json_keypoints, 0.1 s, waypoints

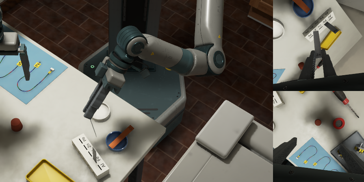R 561 -432 214, 0 0 -100, 0 -100 0, 128. L 654 -179 153, 43 -49 -76, 90 14 42, 18. Camera 1414 -118 1309, -59 6 -81, 4 100 5
{"right": {"points": [561.2, -432.2, 333.6, 561.1, -358.0, 213.7, 561.0, -506.0, 213.4]}, "left": {"points": [602.7, -119.8, 243.8, 671.0, -176.2, 160.6, 636.8, -181.5, 144.8]}}

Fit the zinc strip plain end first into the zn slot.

{"right": {"points": [561.1, -431.9, 333.6, 561.0, -357.7, 213.8, 561.0, -505.7, 213.5]}, "left": {"points": [651.2, -115.7, 238.2, 711.7, -177.3, 153.5, 685.9, -193.1, 152.0]}}
